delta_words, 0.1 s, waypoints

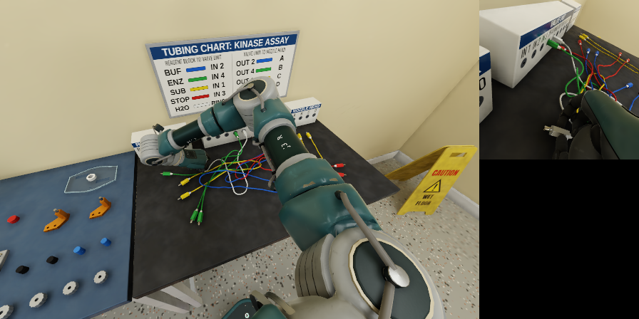R -162 526 465, -6 97 25, 94 -4 35, 0, tips 13 37 105, 20 59 109, 6 46 62, -11 43 55, -22 42 51. Base. Head -41 46. Camera 537, 0 72 69, 100 0 0

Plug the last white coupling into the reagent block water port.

R down 6 tipaway 0 close 1t503508496i501491494m500500500r500500500l501500500 B500500500 E501500
